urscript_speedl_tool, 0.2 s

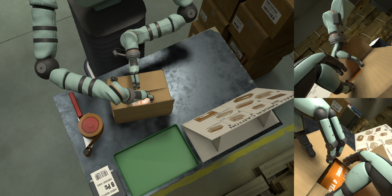R -7 1183 471, -2 99 10, 99 0 17, 81, tips 14 -7 103, 18 89 104, 4 89 105. L -26 1162 531, 13 76 -63, -15 64 75, 29, tips 13 -19 105, 17 -61 106, 3 -61 106. Base. Camera 2092, 2 93 37, 100 -2 0

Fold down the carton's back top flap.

speedl(in_tool([0.000, 0.000, 0.000, 0.00, 0.00, 0.00]), a=5) # right
rq_move(1) # right
set_thumb([0.000, 0.000, 0.000]) # right
set_index([0.000, 0.000, 0.000]) # right
set_middle([0.000, 0.000, 0.000]) # right
speedl(in_tool([0.000, 0.000, 0.000, 0.00, 0.00, 0.00]), a=5) # left
rq_move(119) # left
set_thumb([0.000, 0.007, -0.001]) # left
set_index([0.000, 0.000, 0.000]) # left
set_middle([0.000, 0.000, 0.000]) # left
set_base([0.000, 0.000, 0.00])
